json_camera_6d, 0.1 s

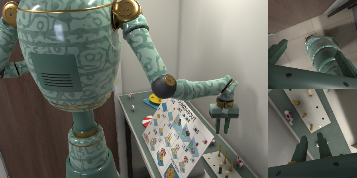R 379 180 1177, 3 92 39, -100 1 5, 23. L -385 -2 1543, 11 77 62, 94 12 -31, 110. Base. Camera 866, -4 -89 -46
{"right": {"position": [0.379, 0.180, 1.177], "rotation": [-0.047, 0.389, -0.920, -0.999, 0.007, 0.054], "gripper": 0.023}, "left": {"position": [-0.385, -0.002, 1.543], "rotation": [0.312, -0.622, 0.719, 0.944, 0.118, -0.308], "gripper": 0.110}, "base": [0.000, 0.000, 0.000]}

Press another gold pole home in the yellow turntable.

{"right": {"position": [0.397, 0.220, 1.140], "rotation": [-0.178, 0.367, -0.913, -0.984, -0.043, 0.174], "gripper": 0.023}, "left": {"position": [-0.385, -0.002, 1.543], "rotation": [0.312, -0.621, 0.719, 0.944, 0.118, -0.308], "gripper": 0.110}, "base": [0.000, 0.000, 0.000]}
